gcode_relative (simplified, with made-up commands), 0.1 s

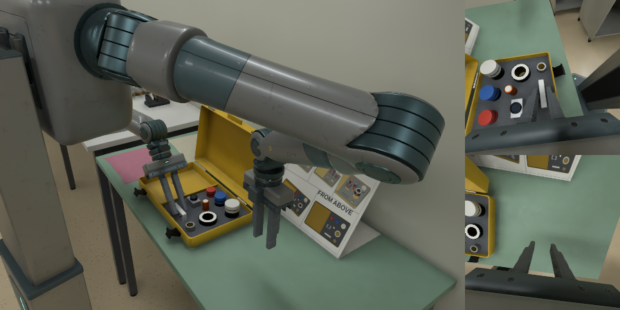R 298 -363 136, 0 0 -100, -18 -98 0, 41. L 287 -23 50, -10 -56 -82, -98 18 0, 21. Base. Camera -258 -808 743, 62 63 -47, 71 -70 1

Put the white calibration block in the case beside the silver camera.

T1 G91 G1 X0.7 Y1.9 Z0.0 A0.1 B0.1 C-1.0 S40.8
T2 G91 G1 X-0.3 Y0.0 Z2.4 A0.0 B0.0 C0.0 S28.1
